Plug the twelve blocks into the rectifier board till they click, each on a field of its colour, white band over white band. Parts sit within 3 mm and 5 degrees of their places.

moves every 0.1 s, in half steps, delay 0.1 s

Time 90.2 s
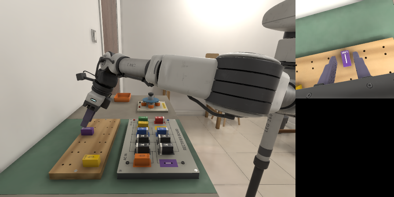C517 R446561371454589499497500600037e537512309

hold
R502520499
R502540499
R499544498
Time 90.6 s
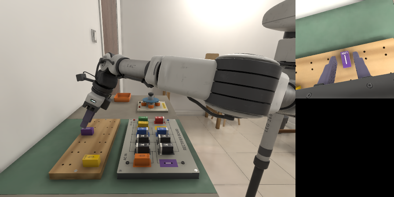C517 R446563371454589499497500600037e537513309

R499532498
R500518500
hold
hold
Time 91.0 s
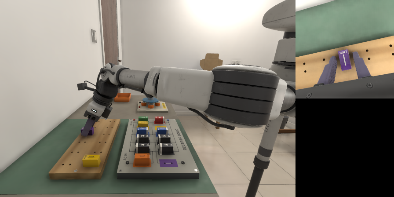C517 R446570371454589499497500600037e536516308

hold
R500498500499500498463
hold
R500500500
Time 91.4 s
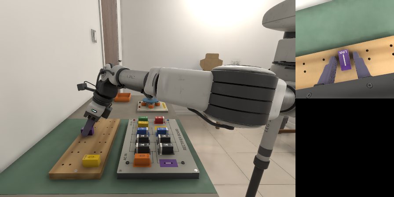C517 R446570371455589499497500600037e536516308

hold
hold
R500500500
hold
hold
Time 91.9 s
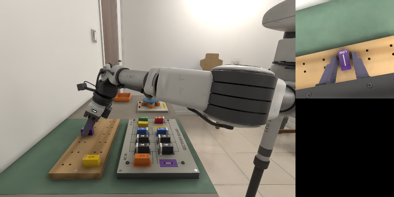C517 R446570371455589499497500600025e536516308

hold
hold
R500488500
R500468500
R505450496
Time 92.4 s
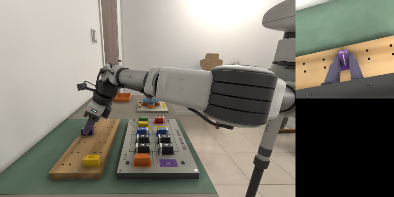C517 R446570371455589499497500600019e536516308

R518442491
R540448479
R567464465
R587482453
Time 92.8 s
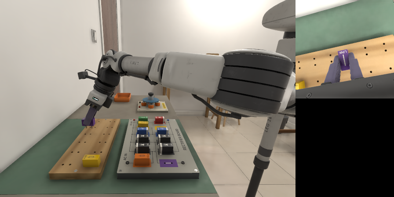C517 R450559369454589499497500600019e539510306

R594494449502500499500
R596498448
R598500448
R599500447500500500500
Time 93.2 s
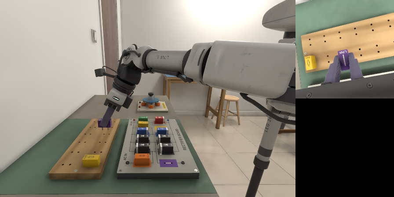C517 R468556360454589499497500600019e554507292

R598502448
R598502448
R598500448e599514452
R597502446
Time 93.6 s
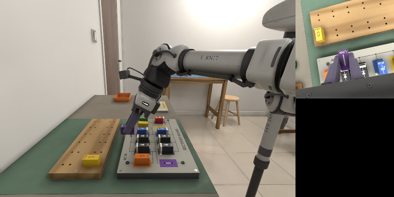C517 R489556349453588499497500600019e573507280

R597504446
R590512452
R576526460
R551538473
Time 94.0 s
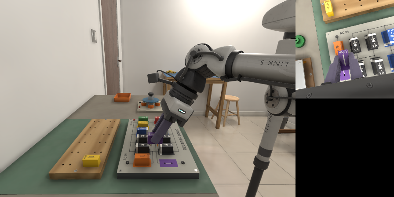C517 R508557339453588499497500600019e595511272

R525540487
R509532495500500500500
hold
hold
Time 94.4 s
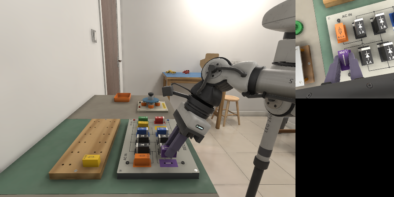C517 R515564335454589499497500600019e604516270

R500500500
hold
R500504500
R502510501
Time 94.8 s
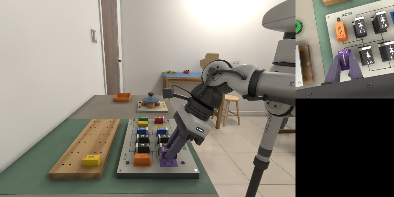C517 R515565335453588499497500600019e604516270

R502516501
R501518502
R500522500
R500530500499500498500
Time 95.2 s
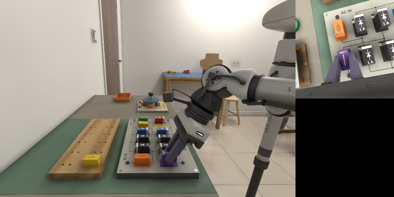C517 R516568336453588499497500600019e604518270

R502542499501500496500
R502548499500500494500
R502548499500500492500
hold
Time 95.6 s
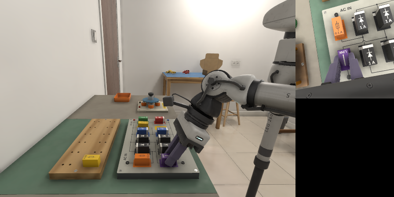C517 R516570336453588499497500600019e604519270

R502534499500500492500
R500510500501500496500
R500498500
R500496500499500498500
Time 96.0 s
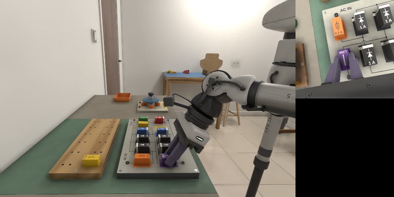C517 R516570336452588499497500600019e604519270

R500496500499500498500
hold
hold
R500500500500500500500
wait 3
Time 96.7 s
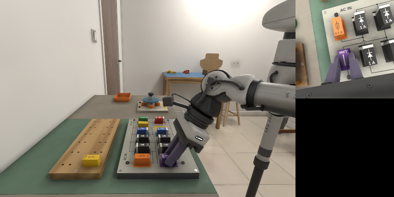C517 R516570336453588499497500600019e604519270

R500500500500500500518
hold
hold
hold
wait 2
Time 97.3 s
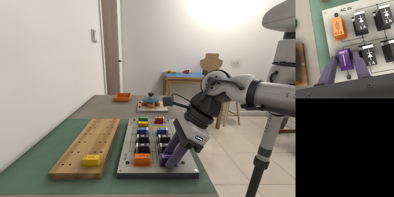C517 R516570336453588499497500600037e604519270

R500490500
R500468500
R494448500
R475444499
R448454498
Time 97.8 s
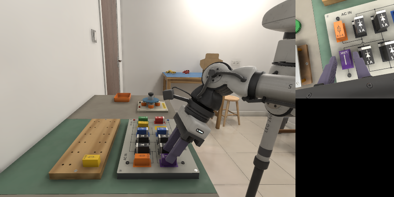C517 R515566336453588499497500600037e604516270

R420474497
R401490494499500498500
R389498496
R384502495
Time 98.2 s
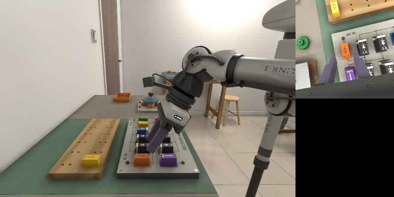C517 R501558335454589499498500600037e592512273

R384502495
R389502496
R399506497
R418512496
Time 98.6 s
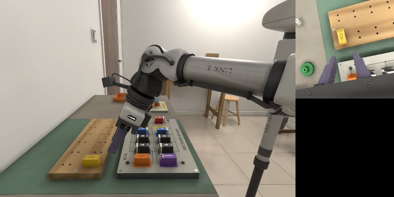C517 R477558334454589499498500600037e574513278

R443520495
R466522497500500500500
R485514500
hold
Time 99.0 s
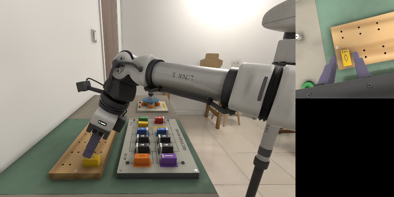C517 R465561333454589499498500600037e565515282

R500500500
hold
R502508499
R502526499
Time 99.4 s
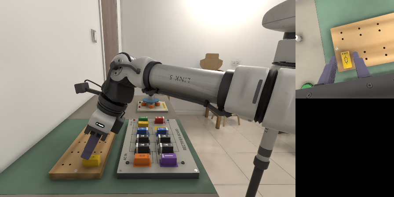C517 R464562333454589499498500600037e564516282

R502538499
R502538499
R502528501
hold
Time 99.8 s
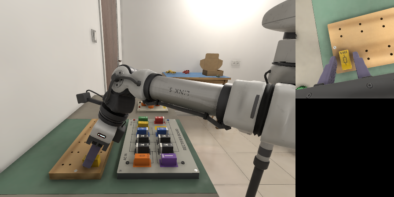C517 R464568333454589499498500600037e564518282

R500504500
hold
hold
R500500500498500501463
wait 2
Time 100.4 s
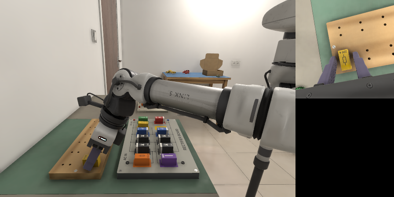C517 R464570333454589499497500600037e564519282

hold
hold
hold
R500492500
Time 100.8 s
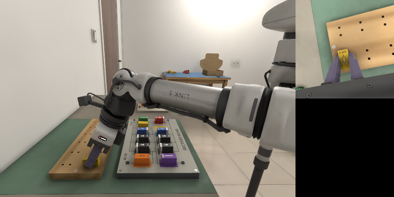C517 R464570333454589498497500600019e564519282

R500472500
R503452503
R511442511
R526446528
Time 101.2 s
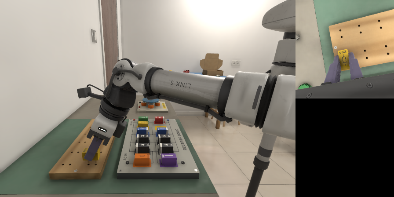C517 R465563333454589499498500600019e565517282

R546462547
R561478564502500499500
R568492572
R570498574
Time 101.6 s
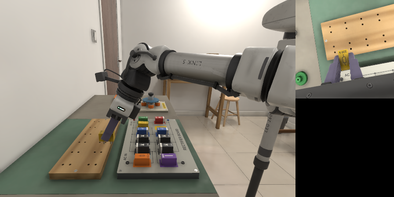C517 R475556344454589499498500600019e566511282

R570500574
R570500572
R570500574
R570500574
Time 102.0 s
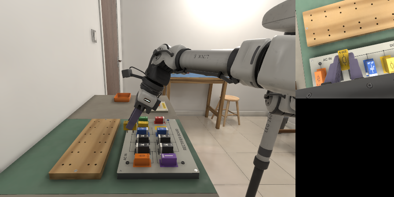C517 R487556357454589499497500600019e566507284

R570500574
R570500572
R570502572e461492532
R567508570502500499500e447520533
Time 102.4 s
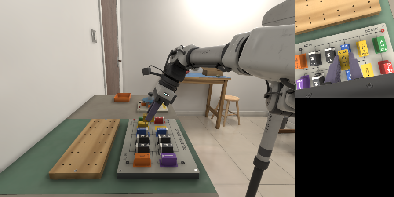C517 R503556374454589498497501600019e561502289

R558524561e448522535
R542536546
R524540527
R511534509
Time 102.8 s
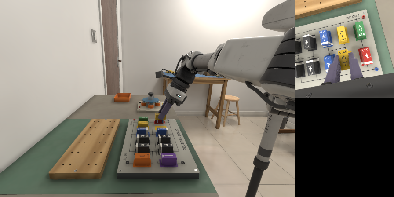C517 R513560384454589499497500600019e551504296

R502520501
R500506500
hold
hold
R499506496
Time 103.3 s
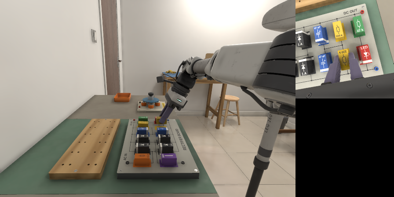C517 R515565386454589499497500600019e549505297

R498514494499502498500
R498518494
R497520497
R500528500
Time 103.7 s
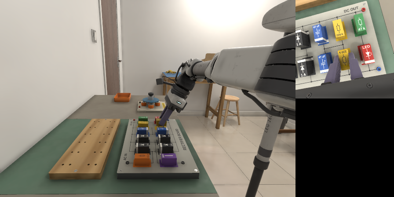C517 R514567385455589499498500600019e550507296

R502536499497500497500
R502544499498500494500
R501554498500500492500
R501548498500500492500
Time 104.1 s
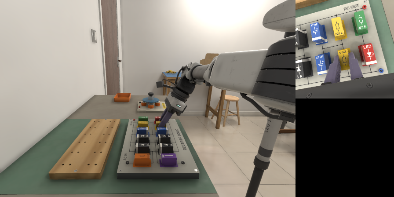C517 R514570385454589499498500600019e548508297

R501544498
R501522498498500494500
R499502498499500496500
R499496498
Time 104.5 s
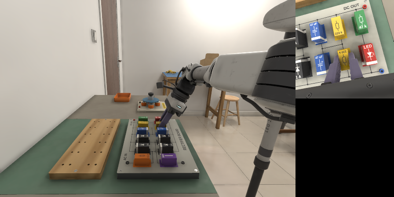C517 R514570385454589499498500600019e549508297

hold
hold
R500500500500500500500
hold
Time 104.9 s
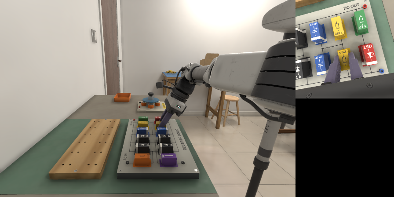C517 R514570385455589499498500600019e549508296

hold
hold
R500500500500500500518
hold
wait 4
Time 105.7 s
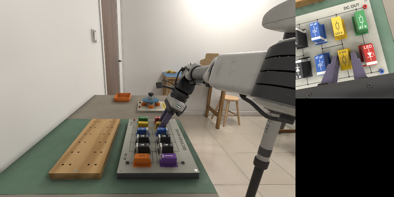C517 R514570385454589499497500600034e549508297

R500498500
R502480499
R501456498
R499434498
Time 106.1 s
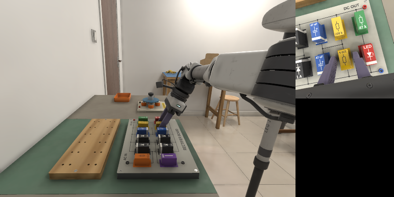C517 R514569385455589499498500600037e549507296

R498426499
R498422499
R499422498
R500422494
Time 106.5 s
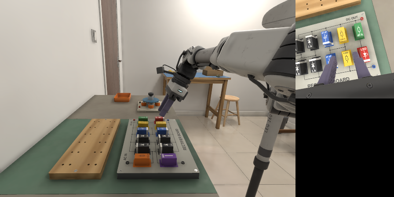C517 R514556385454589499498500600037e552501296

R499424488
R498436471501500502500
R498450457e535506469
R499472451e534520466
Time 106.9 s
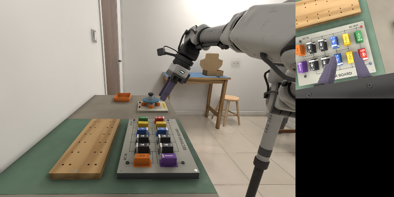C517 R514540383454589499498500600037e557497294

R498488457
R498500471
hold
hold
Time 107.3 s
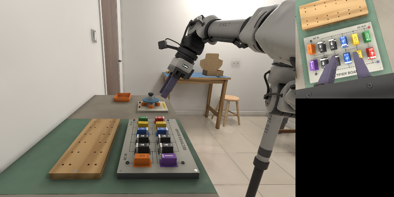C517 R514535373454589499498500600037e563500288

hold
hold
hold
hold
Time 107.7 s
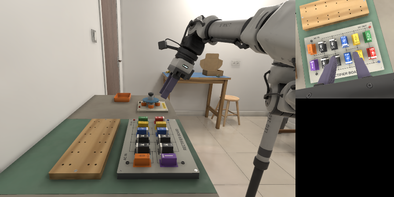C517 R514535373454589499498500600037e564501288

hold
hold
hold
hold
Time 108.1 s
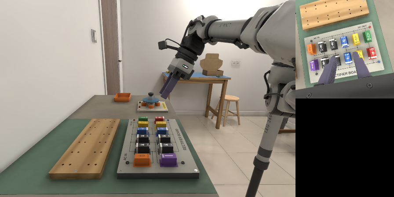C517 R514535373454589499498500600037e563501288

hold
hold
hold
hold
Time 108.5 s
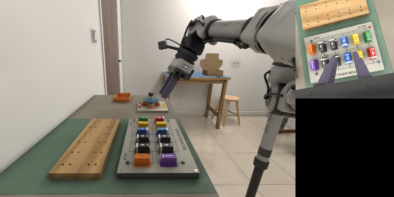C517 R514535373454589499498500600037e563501288

done
